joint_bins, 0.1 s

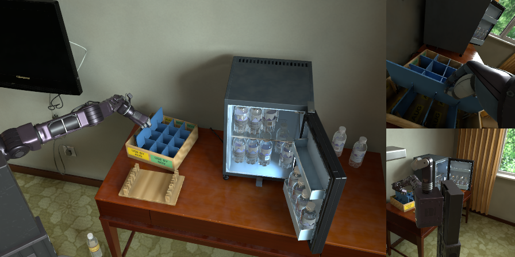R joints 22 88 -56 55 61 -71 142, 202 -757 152, 11 -36 -93, -89 -44 6, 0, tips 12 33 104, 20 43 106, 5 44 105, -9 36 47, -18 35 43. Torso joints 697. Base. Camera -1198 -182 1425, 64 -39 -66, -54 -84 -3

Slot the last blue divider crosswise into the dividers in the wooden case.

128 123 128 123 126 130 128 0 128 128 128 128 128 128 128 128 128 128 128 128 128 128 128 128 128 128 128
